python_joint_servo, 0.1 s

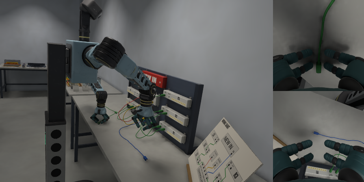R joints 42 106 -73 130 78 -58 -77, 288 -401 173, 2 1 -100, -30 95 0, 24, tips 19 -20 109, 19 20 109, -19 20 109, -19 -20 109. L joints 30 47 -95 118 29 -71 -129, 212 134 -7, -2 -1 -100, 84 -53 -1, 24, tips 19 20 108, 19 -20 109, -19 -20 109, -19 20 109. Torso joints 806. Base. Camera -184 -1214 589, 44 87 -22, 90 -43 9
right.servo_j([0.727, 1.842, -1.282, 2.276, 1.366, -1.010, -1.349])
right.gripper.move(0.024)
right.move_thumb(0.019, -0.020, 0.109)
right.move_index(0.019, 0.020, 0.109)
right.move_middle(-0.019, 0.020, 0.109)
right.move_ring(-0.019, -0.020, 0.109)
left.servo_j([0.525, 0.816, -1.653, 2.057, 0.509, -1.237, -2.245])
left.gripper.move(0.024)
left.move_thumb(0.019, 0.020, 0.108)
left.move_index(0.019, -0.020, 0.109)
left.move_middle(-0.019, -0.020, 0.109)
left.move_ring(-0.019, 0.020, 0.109)
torso.move(0.806)
base.move(0.000, 0.000, 0.000)

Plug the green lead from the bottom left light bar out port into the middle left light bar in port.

right.move_thumb(0.019, -0.021, 0.108)
right.move_middle(-0.019, 0.021, 0.109)
left.servo_j([0.524, 0.815, -1.653, 2.054, 0.512, -1.233, -2.246])
left.gripper.move(0.015)
left.move_thumb(0.019, 0.016, 0.109)
left.move_index(0.019, -0.015, 0.110)
left.move_middle(-0.019, -0.015, 0.109)
left.move_ring(-0.019, 0.015, 0.110)
